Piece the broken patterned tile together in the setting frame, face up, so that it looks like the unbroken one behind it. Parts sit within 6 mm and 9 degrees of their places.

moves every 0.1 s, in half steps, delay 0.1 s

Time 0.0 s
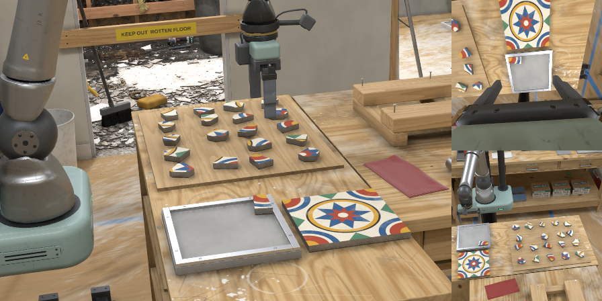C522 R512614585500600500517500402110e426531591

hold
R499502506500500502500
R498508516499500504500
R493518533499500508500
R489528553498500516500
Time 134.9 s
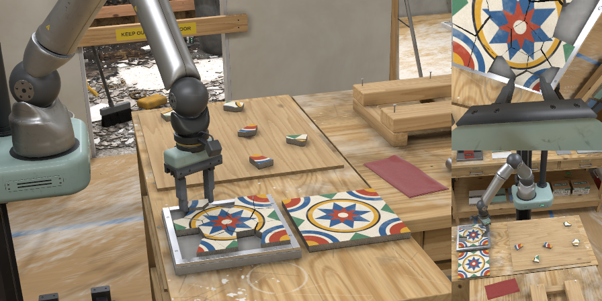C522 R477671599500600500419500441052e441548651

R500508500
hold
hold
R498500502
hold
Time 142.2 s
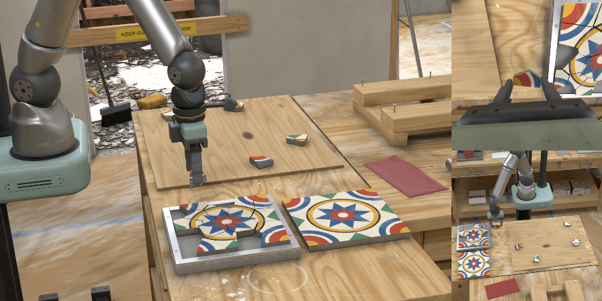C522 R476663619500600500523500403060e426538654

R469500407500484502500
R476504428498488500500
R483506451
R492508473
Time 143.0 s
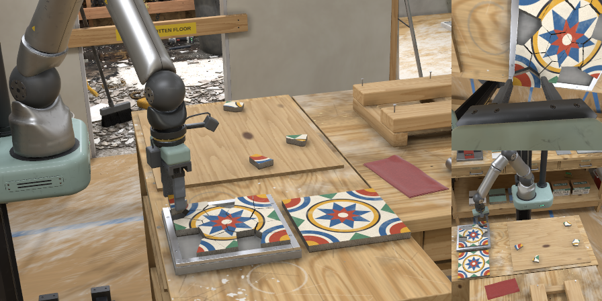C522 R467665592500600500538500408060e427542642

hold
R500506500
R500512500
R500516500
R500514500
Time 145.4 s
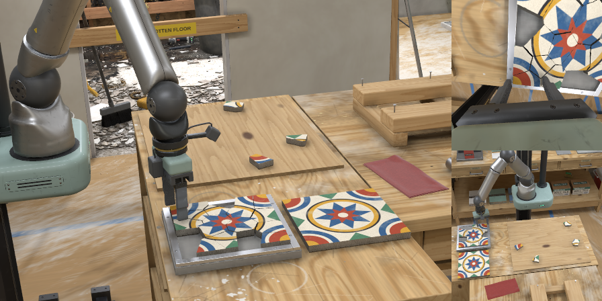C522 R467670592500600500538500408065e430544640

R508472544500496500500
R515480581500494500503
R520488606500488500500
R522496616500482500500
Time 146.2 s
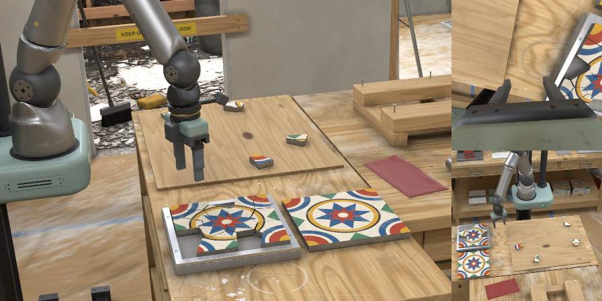C522 R474664628500600499554499416068e424536658

R522500620500478500500
R522500620500478500500
R525500623502478500500
R524500620502478500500
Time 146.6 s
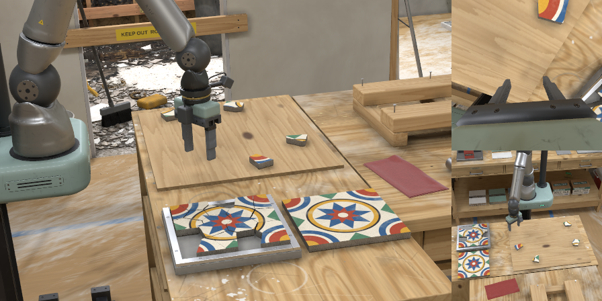C522 R478664651500600499566499425068e423535667

R522500620500478500500
R524500620500478500500
R524500620500478500500
R522500620502478500500
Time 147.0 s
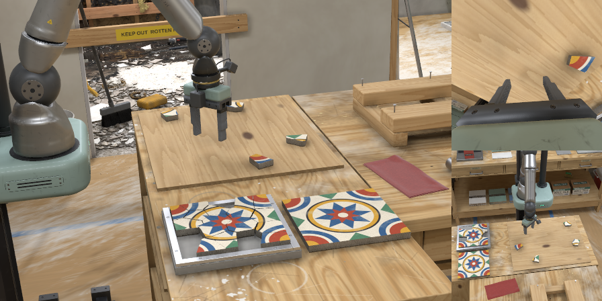C522 R484664682500600499579500439068e426536676

R521500622502478500500e519516549
R524500620500478500500
R524500620500478500500
R524500618502478500500
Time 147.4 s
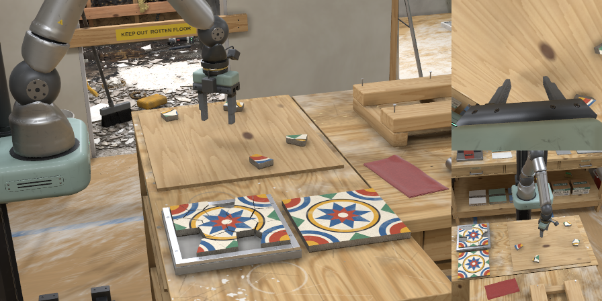C522 R489664709500600499589500454068e430540687

R524500620502478498500
R522502620500478498500
R522502618500480500500
R521504612500482500500
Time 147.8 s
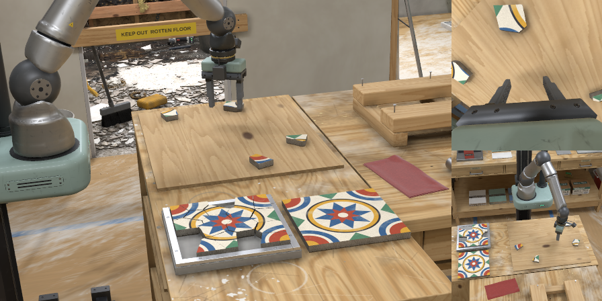C522 R494664735500600499595500469068e436547698

R517508595500486500500
R514512577502490498500
R509514550
R505514525
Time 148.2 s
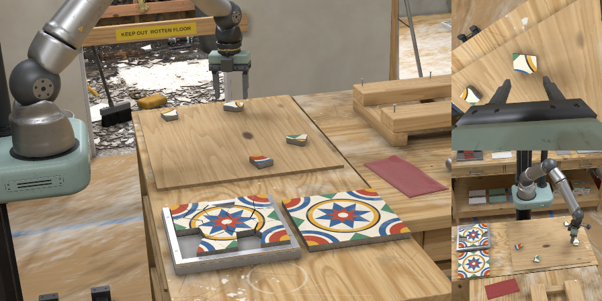C522 R498666757500600499598500480068e441556709

R503508508500500500500
R502502502
hold
hold
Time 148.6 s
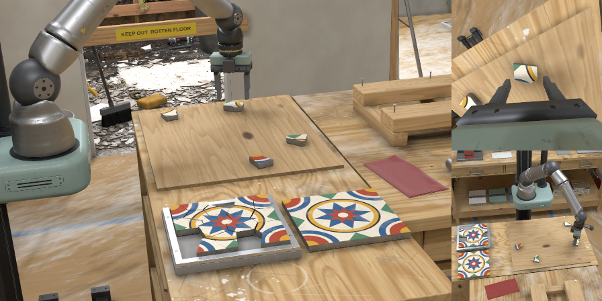C522 R499668760500600500598500481068e443558711

hold
R500508500
R500516500
R498522500
R498522500
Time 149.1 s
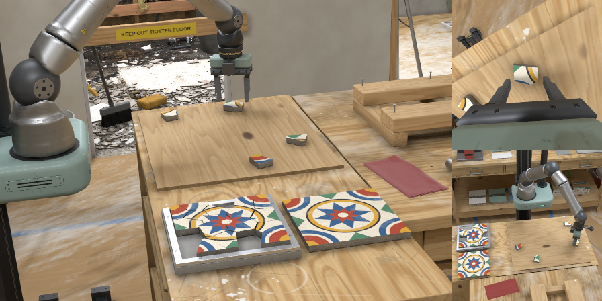C522 R499669760500600500598500481068e443559711

R500518500
R502512500
R500506500
hold
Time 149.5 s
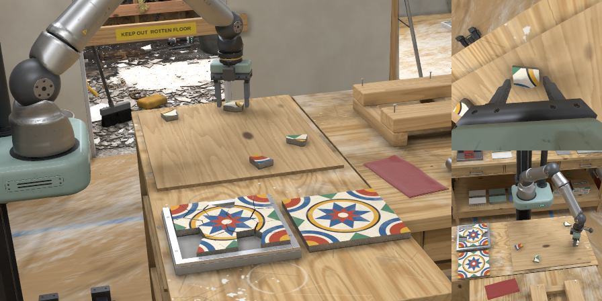C522 R499673760500600500598500481068e444561712

hold
R500500500500500500475
hold
hold
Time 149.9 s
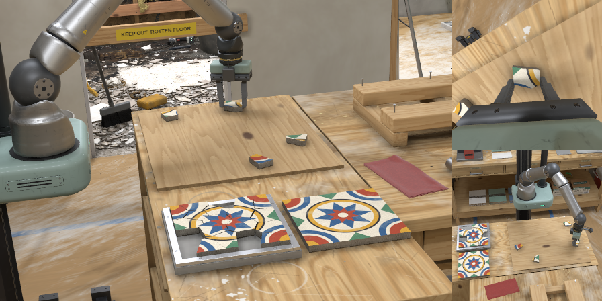C522 R498674760500600500598500481054e444561712

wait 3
R500486500
R501470494
R501462462500508500500
R502464426500522500500
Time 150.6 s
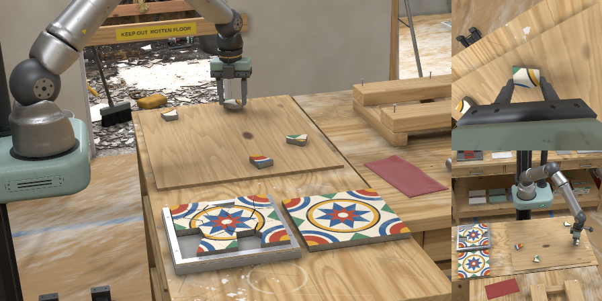C522 R499671760500600500598500481054e443559711

R504478398500546500500
R504490381500568500500
R503496375500578502500
R503496375500582500500
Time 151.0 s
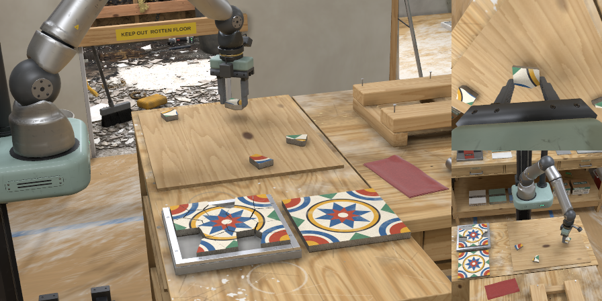C522 R499666739501600500586499449054e439550702

R503498377500582500500e482478473
R501498377500582500500e485482474
R503498377500582500500
R503498375500584502500
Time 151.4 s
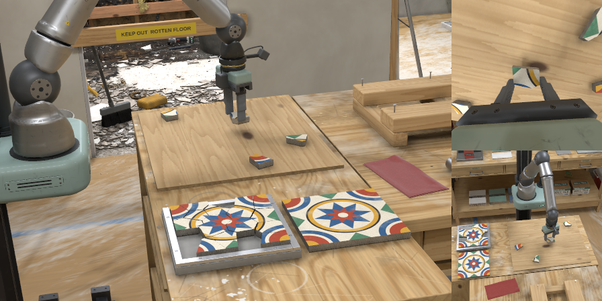C522 R500665712500600500540500408054e435545694

R503498377500582502500
R505498378498582500500
R503496377498582500500
R505496379500582500500
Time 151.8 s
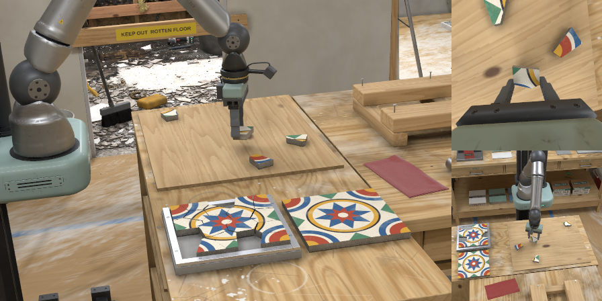C522 R501665684500600500476500403054e436543687

R505498379500582500500
R505498379498582500500
R503498377498584500500
R505498378500582500500
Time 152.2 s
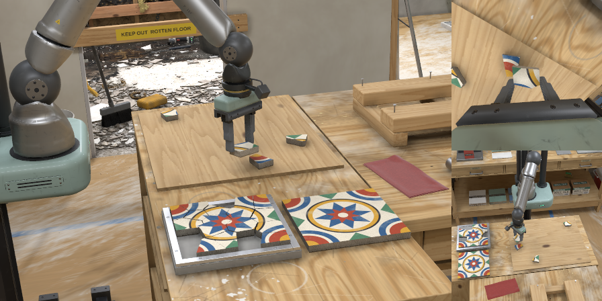C522 R502664657500600500423500437054e439545681

R505498378500582500500
R505498378500582500500
R505498378498582500500
R505498378498582500500
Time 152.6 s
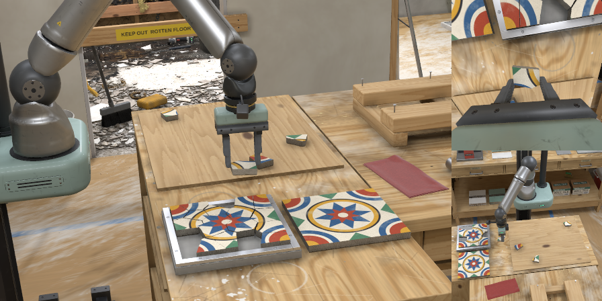C522 R503664629500600501400500496054e447550674

R505498379500582500500e546546462
R505498378500582500500
R507498378498582500500
R507498378498582500500
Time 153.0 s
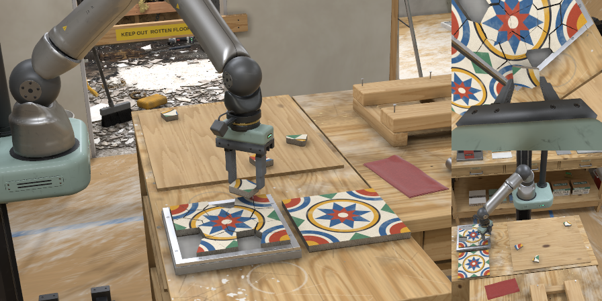C522 R504663602499600501417499556054e457560665

R507498380500580500500
R504500385500572500500
R503504404498550498500
R503506424498528498500
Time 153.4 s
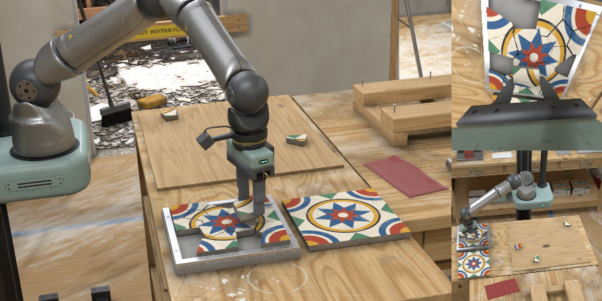C522 R505663576499600501464499593054e464573649

R503506448498514500500
R502508470
R502504488
hold
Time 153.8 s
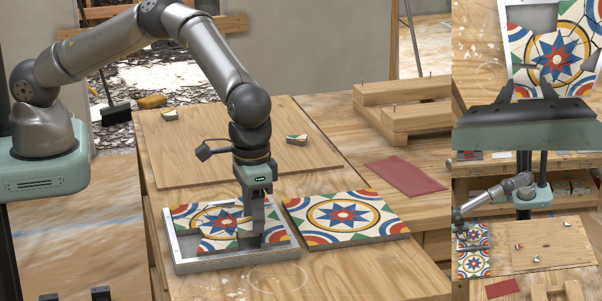C522 R506665563500600500478500597054e465580640

hold
hold
hold
R500506498
R500514498
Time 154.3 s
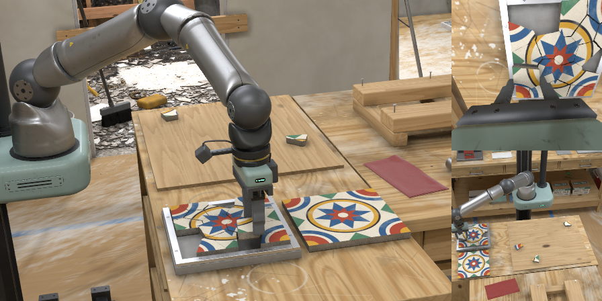C522 R506665563500600500477500597054e465581639

R500516498
R500514500
R500512500
R500510502
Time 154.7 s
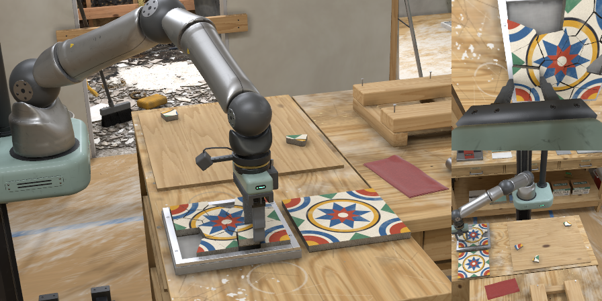C522 R506668562500600500477500597054e465582639

R500506502
R500506502
R500504500
hold
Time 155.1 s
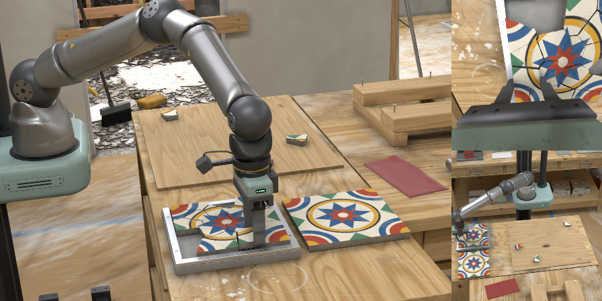C522 R506670563500600500477500597054e465583639

hold
R500500498500500500510
R500500498500500500505
R500500500
hold
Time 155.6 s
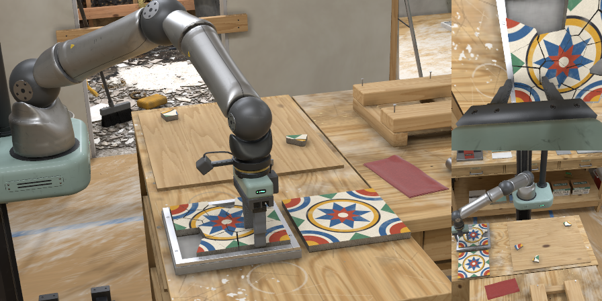C522 R506670562500600500477500597059e465583638

hold
hold
R499486504
R502472512500498500507
R511472548500492500500
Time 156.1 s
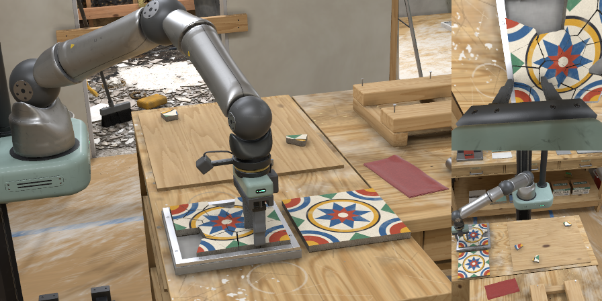C522 R506669563500600500477500597059e465582639

R521480584500486500500e505466567
R527488611500478500500
R528496621500472500500
R529500623502468500500
